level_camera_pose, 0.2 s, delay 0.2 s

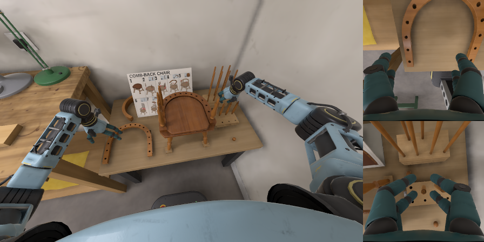R 272 536 553, -3 90 43, 100 0 8, 24, tips 19 -20 131, 19 20 131, -19 20 131, -19 -20 131. L -388 557 298, 0 100 0, 99 0 14, 112, tips 19 66 131, 19 -66 131, -19 -66 131, -19 66 131. Base. Head -8 54. Camera 717, 0 81 58, 100 0 0
R568634388497590543600500508024t500500500i500500500m500500500r500500500 L403639324500600500599500514112t500500500i500500500m500500500r500500500 B500500500 E500500

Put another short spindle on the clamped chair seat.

R568643388497590543600500507024i500501500
